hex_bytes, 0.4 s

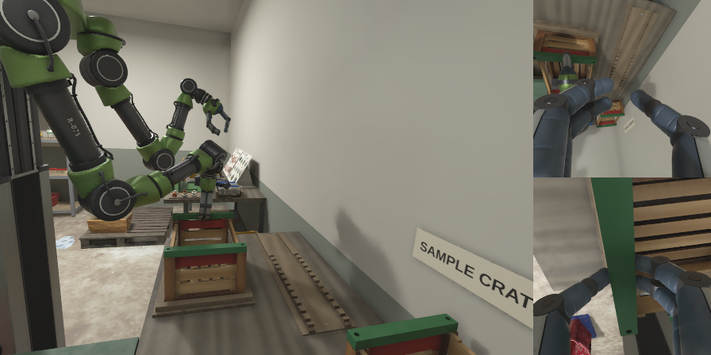R -214 323 928, -8 99 -12, 26 -10 -96, 19, tips 0 -18 143, 12 18 146, -12 18 146. L -198 19 1175, 41 85 -33, 86 -24 45, 18, tips 0 18 145, 12 -17 146, -12 -17 146. Base. Camera 490, 1 18 98, 100 -6 0

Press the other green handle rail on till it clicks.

8047F3885800800800F7D8008008008008008008008008007FE7FB7FD800800800DB3800800800800800800800800800800800800
